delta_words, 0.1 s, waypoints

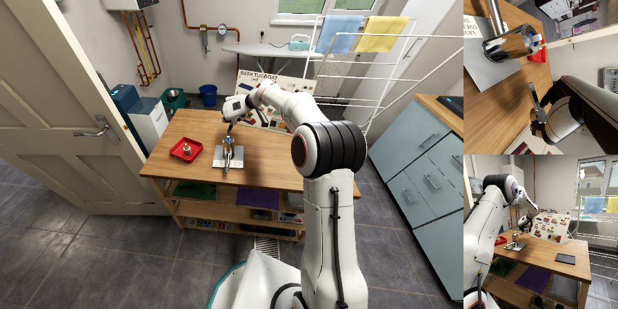R 11 548 746, 1 78 63, -99 8 -9, 21, tips 22 38 176, 22 95 177, 9 64 89, -14 60 80, -31 59 72. Base. Camera 647, 0 74 67, 100 0 0

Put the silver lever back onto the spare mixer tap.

R left 6 up 40 near 39 tipnear 1 close 15t503531490i504468489m500500499r499502499l501499501 B500500500
